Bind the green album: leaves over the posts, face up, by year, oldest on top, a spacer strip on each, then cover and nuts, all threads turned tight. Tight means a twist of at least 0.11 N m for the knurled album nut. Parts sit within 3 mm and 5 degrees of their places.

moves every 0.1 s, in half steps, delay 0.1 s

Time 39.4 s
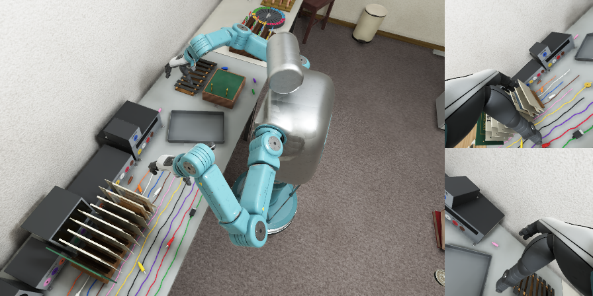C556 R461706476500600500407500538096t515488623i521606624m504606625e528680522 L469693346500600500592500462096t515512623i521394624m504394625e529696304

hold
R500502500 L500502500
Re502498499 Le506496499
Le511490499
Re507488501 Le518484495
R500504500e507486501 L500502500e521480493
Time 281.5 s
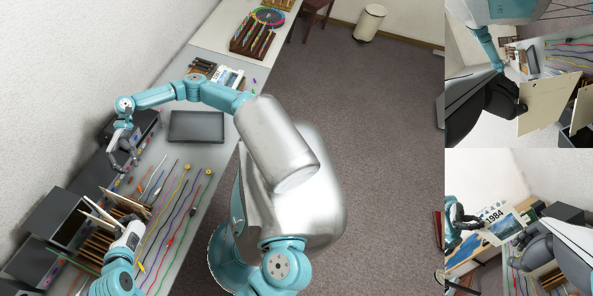C556 R431699357562537431422518440022t515528625i524566625m507565625e483685441 L439690305437559550439502421000t515461624i523446625m508446625e495700228

L585538540518524508500
L577534538515520508500
L565530531513518507500
L546522523510514506500
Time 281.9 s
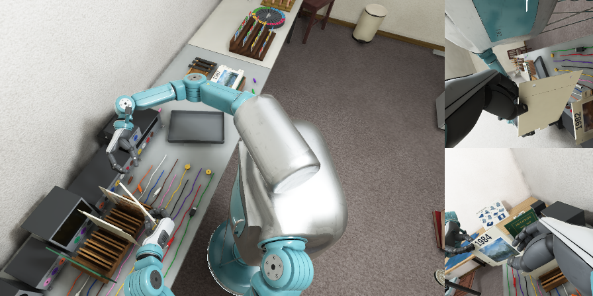C556 R431699357562537431422518440022t515528625i524566625m507565625e483685441 L457698314442549566427506432000t515461624i523446625m508446625e506712227

L529514516508508502500t502485494
L513508507
L504502503500502500500
L500500500500502500500
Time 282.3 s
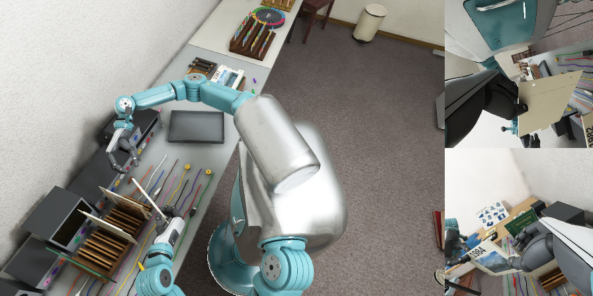C556 R431699357562537431422518440022t515528625i524566625m507565625e483685441 L463700317445545571424508436000t516461624i523445625m508446625e511717228

hold
hold
hold
Lt502486495m498509495
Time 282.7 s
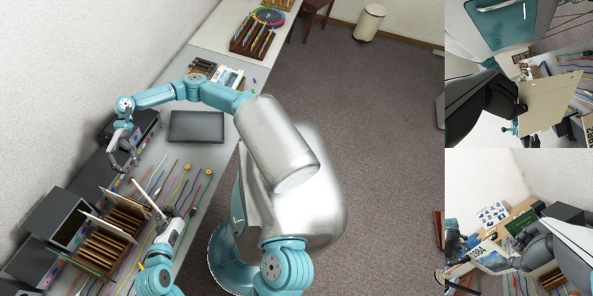C556 R431699357562537431422518440022t515528625i524566625m507565625e483685441 L463700317446545571423508436000t516461624i523445625m508446625e511717228

hold
hold
R497504495496498500500
R496508488491494500500
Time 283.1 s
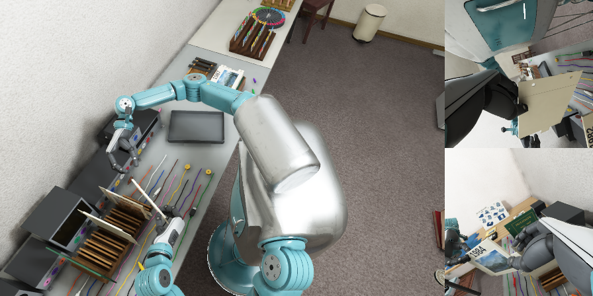C556 R431699357562537431422517440022t515528625i524566625m507565625e483685441 L463700317446545571423508436000t515461624i523445625m506446625e511717228

R496516480486490499500
R494520472481486499500
R498520467481488499500
R506518469486490499500
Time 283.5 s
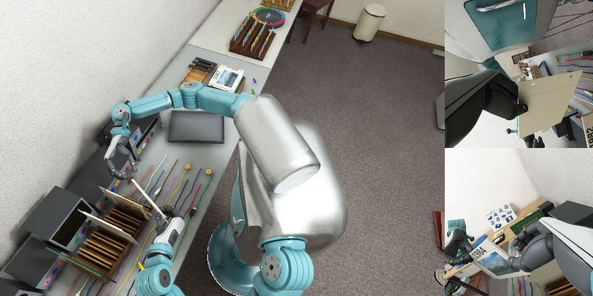C556 R430702352567529432427511432022t515528625i524566625m507565625e480690435 L463700317446545571423508436000t515461624i523445625m506446625e511717228

R515514474491494500500
R522510474
R523508476
R523508479
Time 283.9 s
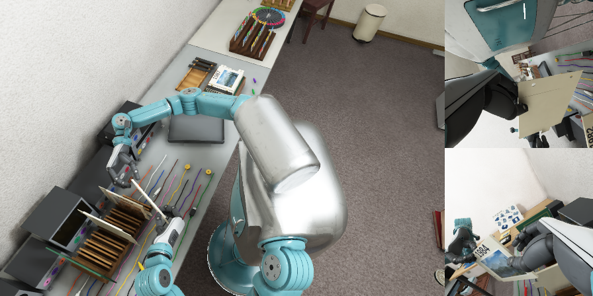C556 R434704346570525433430507429022t515528625i524566625m507565625e479694431 L463700317446545571423508436000t515461624i523445625m506446625e511717228

R518508483
R512506489
hold
R502500499
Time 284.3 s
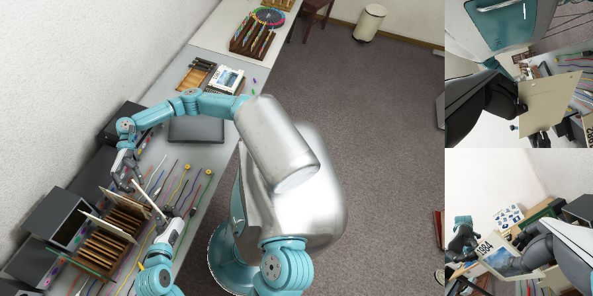C556 R437706343570525433430507429022t515528625i524566625m507565625e480696432 L463700317446545571423508436000t515461624i523445625m506446625e511717228

Rt500503500i500498500m500497500
Rt500506500i500495500m500495500
Ri500495500m500494500
Rt500506500i500495500m500494500
Rt500505500i500494500m500494500
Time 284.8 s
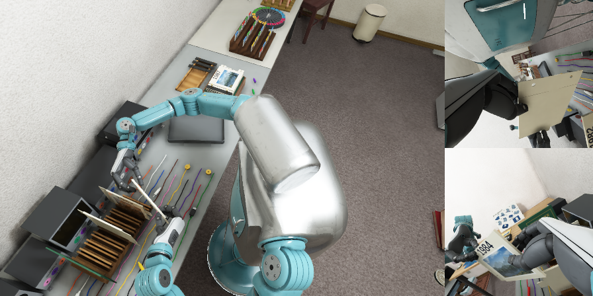C556 R437706343570525433430507429014t515533625i524562626m507561626e480696432 L463700317446545571423508436000t515461624i523445625m506446625e511717228

Rt500505500i500494500m500494500
Rt500505500i500494500m500494500
Ri500494500m500497500
Rt500504498i499498499m500498498
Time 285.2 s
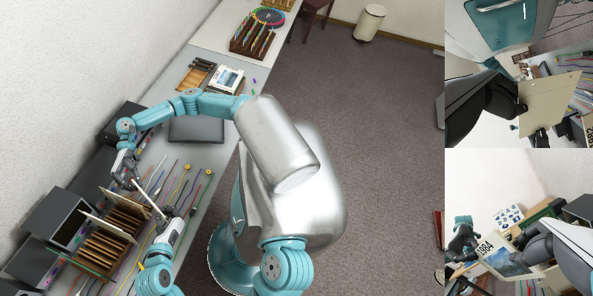C556 R437706343570525433430507429003t515537625i524556626m507555626e480696432 L463700317446545571423508436000t516461624i523445625m506446625e511717228

Rt501511496i498496498m499495497
Rt502517493i498494497m499493496
Rt502519493i498492497m499492496
Rm499491496
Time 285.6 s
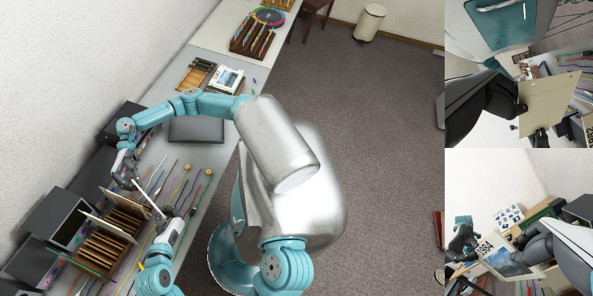C556 R437706343570525433430507429001t515538624i524555626m506554625e480696432 L463700317446545571423508436000t516461624i523445625m506446625e511717228

Rt502517494
hold
hold
Lt501492498i499504499m499505498
Lt500499500i500501500m500501500
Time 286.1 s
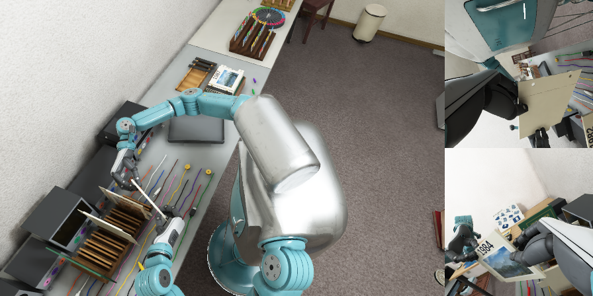C556 R437706343570525433430507429000t515539624i523555626m506554626e480696432 L463700317446545571423508436000t516461624i523445625m506446625e511717228

Lt500501500i500499500m500499500
Lt500501500i500499500m500498500
Lt500502499i500498499m500498499
Lt500502500i500497500m500497500
Lt500508500i500492500m500492500
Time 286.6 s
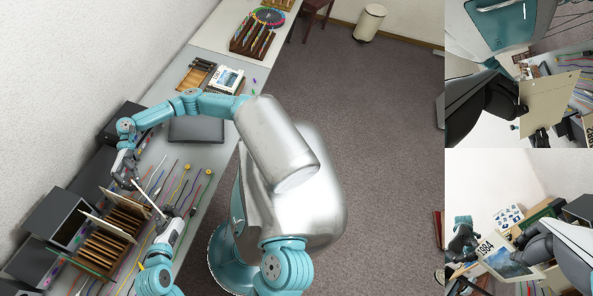C556 R437706343570525433430507429000t515539624i523555626m506554625e480696432 L463700317446545571423508436005t516464624i524443625m506444625e511717228

Lt500507500i500493500m500492500
Lt500505500
hold
hold
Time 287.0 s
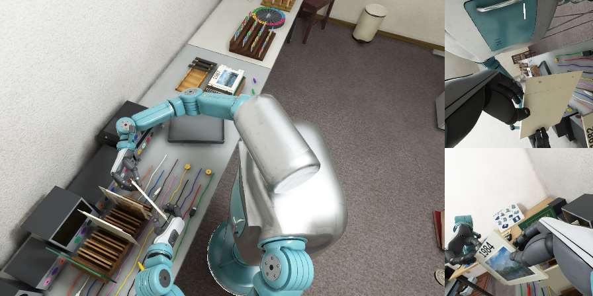C556 R437706343570525433430507429000t515539624i523555626m506554625e480696432 L463700317446545571423508436019t515470624i524436625m506436625e511717228

hold
L503498496
L509494488
R501498502501502497500 L518486479
R502498508502504495500t501517493i498491496m500492496 L524480469
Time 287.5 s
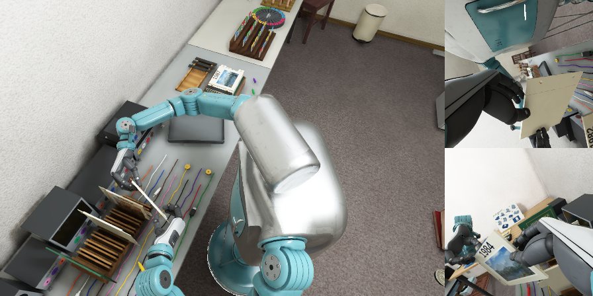C556 R437706343570525433430507429000t515539624i523555626m506554625e480696432 L463700316446545571423508436020t515471624i524436625m506436625e512716227

R503500519502506492500 L520482466500498500500
R505502534503510485500 L505492468499494498500t500495499i500502499m500502499
R508506548504514478500 L489502463499490494500t500499500i500501500m500501500
R512514560505516472500e537486552 L479506448498484488500t500498500m500501500
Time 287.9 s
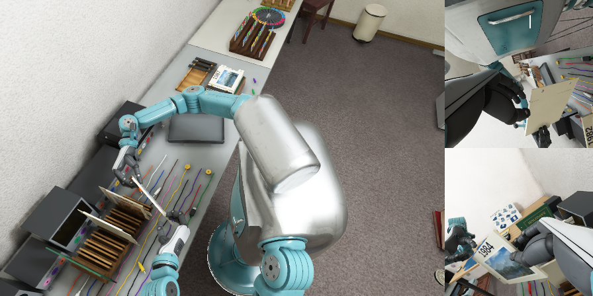C556 R438706347568522430427513433000t515539624i523554625m507554625e483695436 L467696309444545570425508435019t515470624i524436625m506436625e516714222

R512518564507518471500 L473508428498476483500t500493498i500503499m500503499
R513518566508520468500 L466510412497470481500t501486496i499506498m500506497e542470457
R514518568508520468500 L461512403497468481500t500502500i500499500m500499500
R514520568508520468500 L460510401494468481500t500500501i500500501m500500501
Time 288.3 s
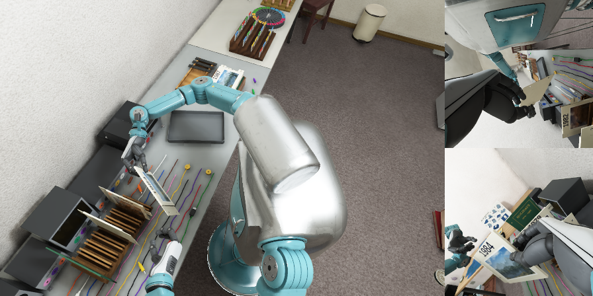C556 R440708360562511422423532444000t515539624i523554625m507553625e492692447 L461698294439553560438515423008t516463622i523439624m506439624e523710215

R514518568508520468500 L460510401496468480500t499508503i501496502m500497502
R514520568507520467500 L459510399496466480500t500502501i500499501
R514518568508520468500 L461512403496468480500t500503501i500500501
R514518568508520468500 L464510413495472482500i500501500
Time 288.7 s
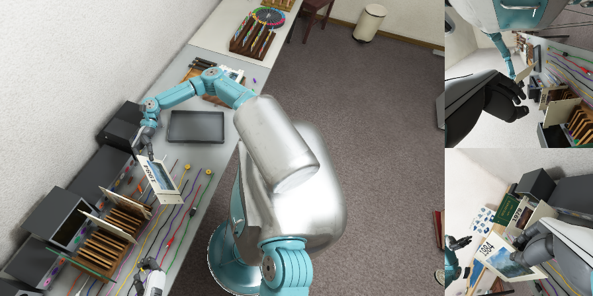C556 R443712374550503414426553458000t515539624i523554625m507553625e502688456 L452701272436563543460520411013t515466624i524437625m506438625e530704209

R514518568508518468500 L471508429497476486500
R514520568508518468500 L479506448497482490500t500501500
R514518568508520468500 L487504468496488493500
R516518567508520468500 L493502488
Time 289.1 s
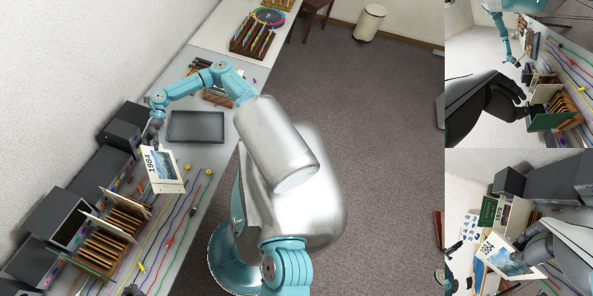C556 R445716388537498407436571472000t515538624i523554625m507553625e511683462 L446703256437571530479522405014t515468624i524439625m506438625e532700206

R516518567508520468500i499493497
R516518567508520468500 L500500500
R513516566508520468500
R513516566508520468500
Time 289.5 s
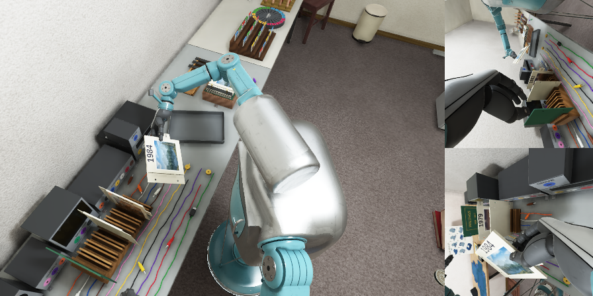C556 R448720402522497402451586486000t515538624i524554625m507553625e518678465 L445703254437573528481521404015t515468624i524439625m506438625e531699206

R516516567508520468500
R516516567508520468500
R515516565508520468500
R515516565508518468500
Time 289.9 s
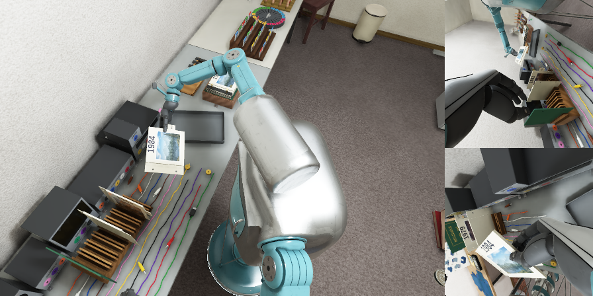C556 R450723416506499400471596497000t515538624i524554625m507553625e523674467 L445703254437573528481521404015t515468624i524439625m506438625e531699206

R513516561506518469500
R512514555505516472500
R509510543506514478500
R506506528504510486500
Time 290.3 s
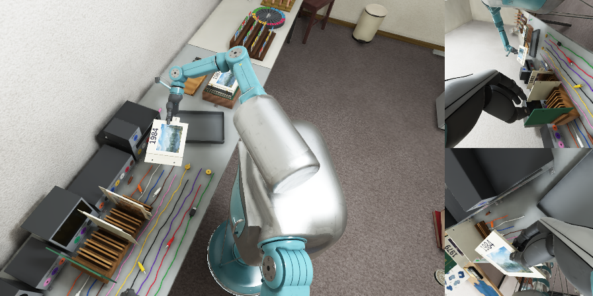C556 R453727429493504400493600505000t515538624i524554625m507554625e525672468 L445703254437573528481521404015t515468624i524439625m506438625e531699206

R504504516502504492500
R502502508
hold
hold
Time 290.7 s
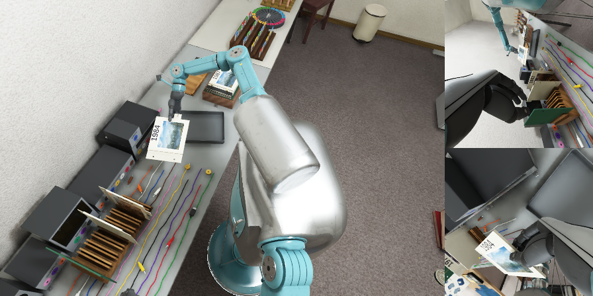C556 R454728434489507401501600507000t515538624i524554625m507554625e526672468 L445703254437573528481521404015t515468624i524439625m506438625e531699206

hold
B498496498
B496488495
B493479492
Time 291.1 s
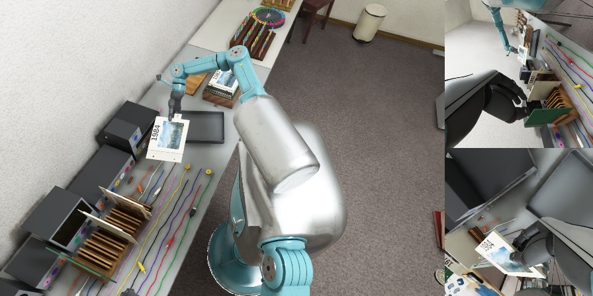C556 R454728434489507401501600507000t515538624i524554625m507554625e526672468 L445704255437573528481521404015t515468624i524439625m506438625e531699206

B490470489
B487463486
B485456483
B483450480
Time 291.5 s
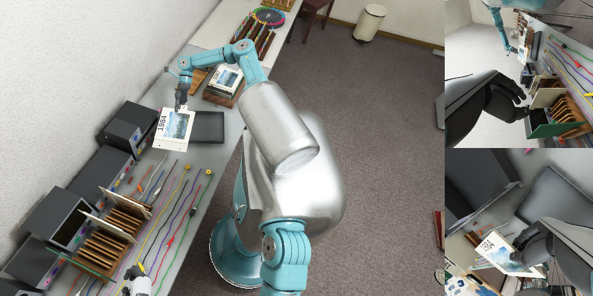C556 R461728450486507401501600507000t515538624i524554625m507554625e534672482 L446703271438573530478521405015t515468624i524439625m506438625e531699220

B481445478
B479441476
B478439475
B478437475
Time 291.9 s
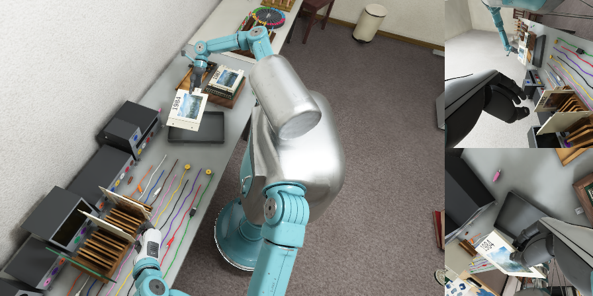C556 R476728481479507403502600507000t515538624i524554625m507554625e551672508 L449703303440573534471521406015t515468624i524439625m506438625e530699247

B478437475
B478438475
B478440476
B480443478
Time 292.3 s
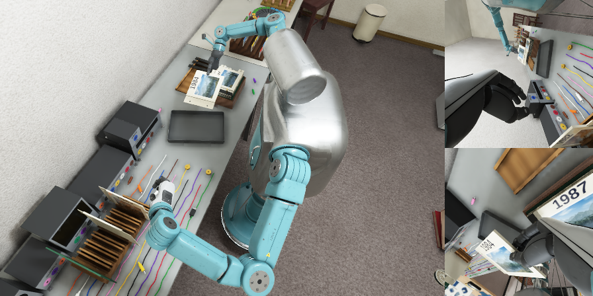C556 R496728516471507404502600507000t515538624i524554625m507554625e573672536 L456703341443573539464521409015t515468624i524439625m506438625e532699278

B482448479
B484454481
B486460484
B489467487
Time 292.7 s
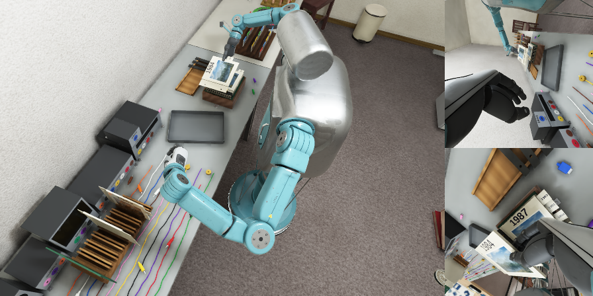C556 R515728544465507407503600507000t515538624i524554625m507554625e594672559 L463703372446573542458520412015t515468624i524438625m506438625e535699303

B491475490
B494484494
B498492497
hold
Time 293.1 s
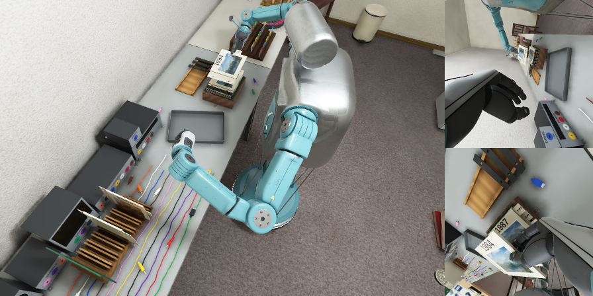C556 R526728557462507408503600506000t515538624i524554625m507554625e604672569 L468703387447573544455520413015t515468624i524438625m506438625e538699316

hold
hold
hold
hold
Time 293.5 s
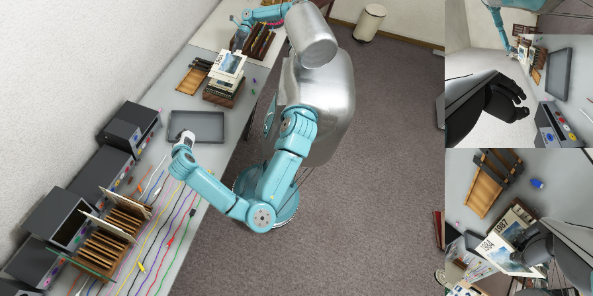C556 R526728557462507408503600507000t515538624i524554625m507554625e605672570 L468703387447573544455521413015t515468624i524438625m506438625e538699317

hold
hold
R499504498
R496510497
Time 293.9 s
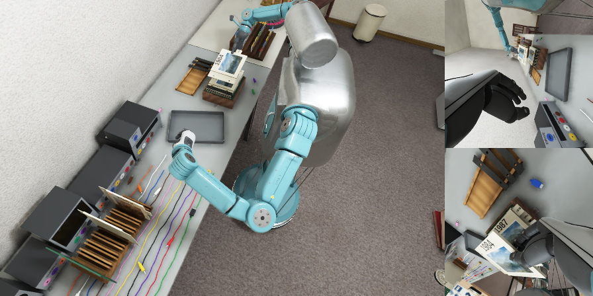C556 R526728557462507408503600507000t515538624i524554625m507554625e605672570 L468703387447573544455521413015t515468624i524438625m506438625e538699317

R494520494501498502500
R493528490
R490530490501498502500
R491528491501498502500
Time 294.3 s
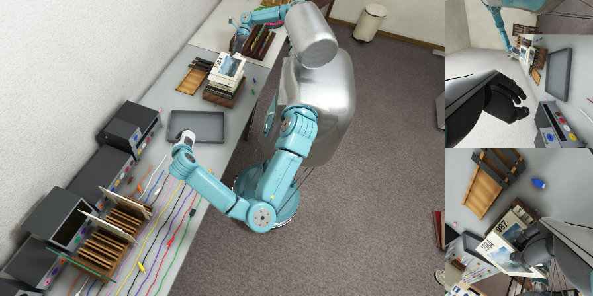C556 R524733556463507407502600507000t515538624i524554625m507554625e603673570 L468703387447573544455521413015t515468624i524438625m506438625e538699317

R494522494
R496514497i499494498
R496508497
hold
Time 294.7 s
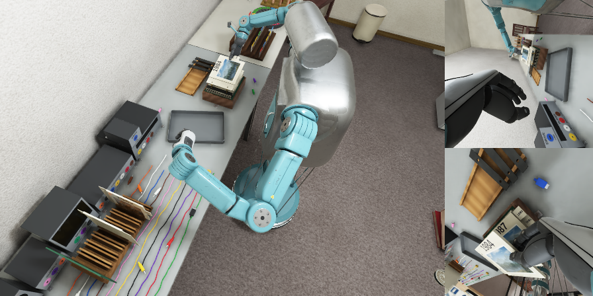C556 R523737555464508407501600508001t515538624i524554625m507554625e601676570 L468703387447573544455521413015t515468624i524438625m506438625e538699317

R500500500
hold
hold
hold
R501502502498500501500
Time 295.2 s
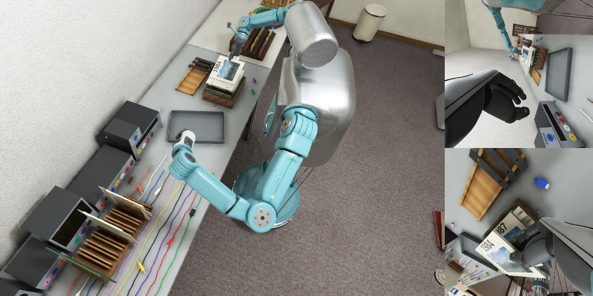C556 R523737555464508407501600508001t515538624i524554625m507554625e601676570 L468703387447573544455521413015t515468624i524438625m506438625e538699317

R501504502
R501508502
R500508500
R500510500
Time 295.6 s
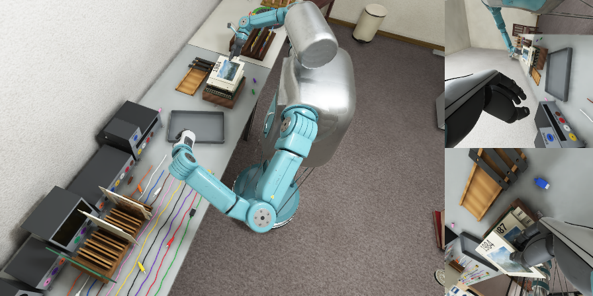C556 R523738555464507407501600507001t515538624i524554625m507554625e600677570 L468703387447573544455521413015t515468624i524438625m506438625e538699317

R500512500
R500512500500498500500
R500512500500496500500
R500510500500502500500
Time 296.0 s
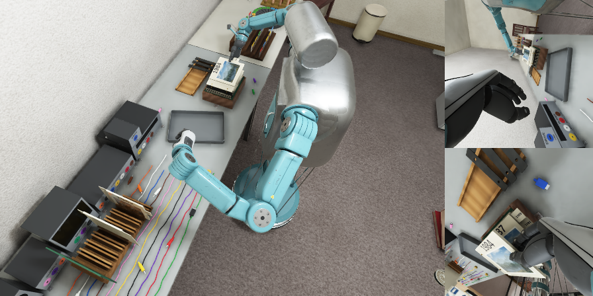C556 R523740555464507407501600507001t515538624i524554625m507554625e599678570 L468703387447573544455521413015t515468624i524438625m506438625e538699317

R502508499500508500500
R502506499500502500500
R500506500500496500500
R498506501
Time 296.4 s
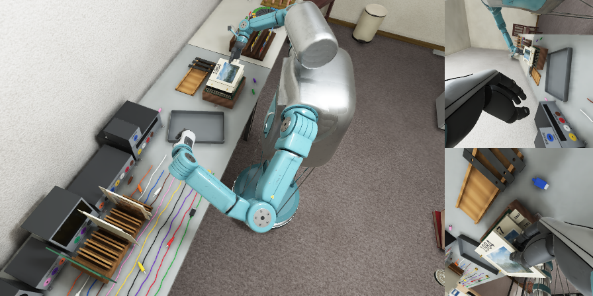C556 R523742555463507408501600507001t515538624i524554625m507554625e599679570 L468703387447573544455521413015t515468624i524438625m506438625e538699317

R500506500
hold
Rt502518493
hold
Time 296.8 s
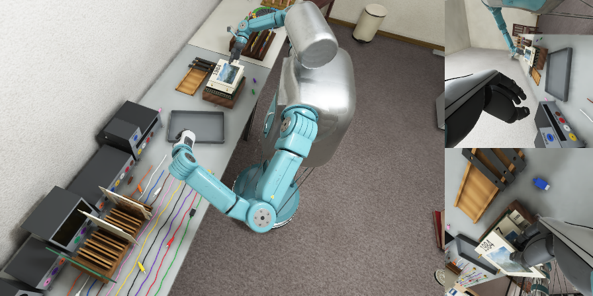C556 R523744555464507407501600507001t515538624i524554625m507554625e599680569 L468703387447573544455521413015t515468624i524438625m506438625e538699317

hold
R500500500505500497500
R500502500513500495500
R499504498523500492500
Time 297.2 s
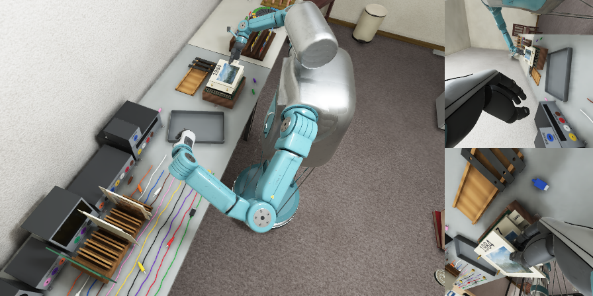C556 R523744555464510407502599510000t515538624i524554625m507554625e599679570 L468703387447573544455521413015t515468624i524438625m506438625e538699317

R499504498530500488500
R499504498534500486500
R500506500535500488500
R499506498535500488500
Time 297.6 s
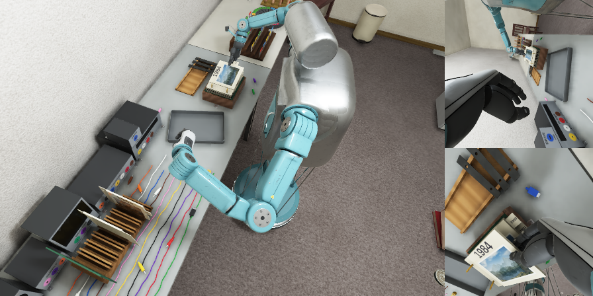C556 R523746555466533412510594532000t515539624i524555625m507554626e601676570 L468703387447573544455521413015t515468624i524438625m506438625e538699317

R499504498534500486500
R499504498528500489500
R499504498519500492500t501512496i498494498m499492496
R499502498510500497500t500504499i499497499m499497499
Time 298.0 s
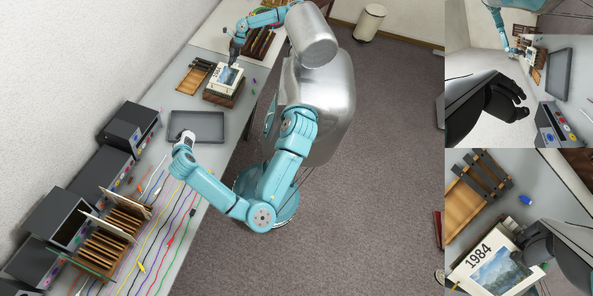C556 R523748555470554422518584551000t515540624i525556626m507555626e602674570 L468703387447573544455521413015t515468624i524438625m506438625e538699317

Rt500499500i500500499m500500499
R500500500502500499500t500498500i500500499m500501499
Rt500497500i500501499m500501499
Rt500497500i500502500m500502500
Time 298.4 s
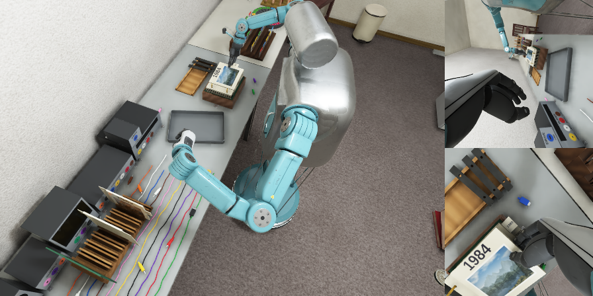C556 R523748555470557423519582554004t515538624i525558626m507557626e602674570 L468703387447573544455521413015t515468624i524438625m506438625e538699317

Rt500495500i500504500m500505500
Rt500495500i499504500m500504499
Rt500497500i499502500
Ri499500500m499500500
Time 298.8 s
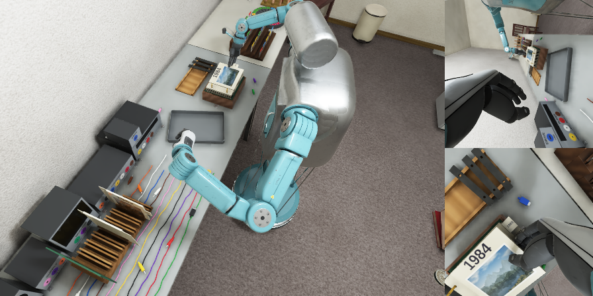C556 R523748555470557423519582554013t515533624i524562626m507562626e601674570 L468703387447573544455521413015t515468624i524438625m506438625e538699317

Rm499499500
R501500506t500500501i500499500
R504500512
R508500519
R511500524
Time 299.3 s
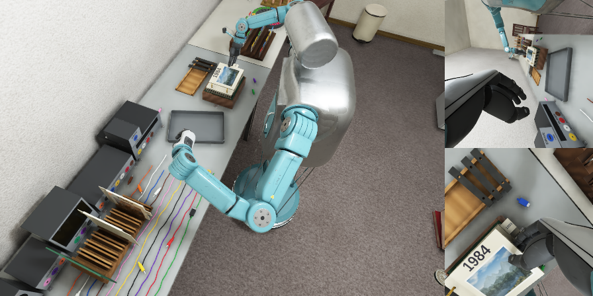C556 R524748556470557423519582554014t515533625i524562626m506561626e602674570 L468703387447573544455521413015t515468624i524438625m506438625e538699317

R510500527
R512500526
R512500526
R510500527
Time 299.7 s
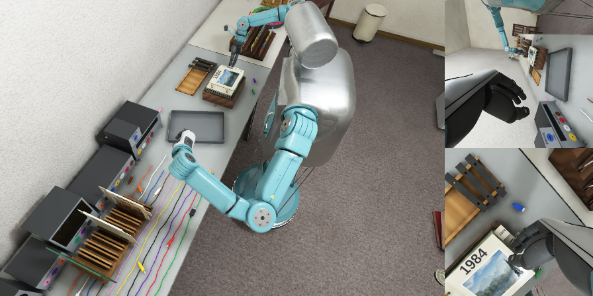C556 R526748562470557423519582554013t515533625i524561626m506561626e603673570 L468703387447573544455521413015t515468624i524438625m506438625e538699317

R508496523
R507492517
R503488510
R502488504
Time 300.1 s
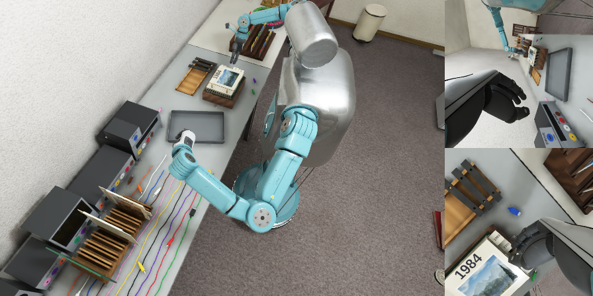C556 R528747566470557423519582554013t515533625i524561626m506561626e603672570 L468703387447573544455521413015t515468624i524438625m506438625e538699317

hold
R500498500
hold
hold
R500496500501498502500t500498500i500502500m500502500
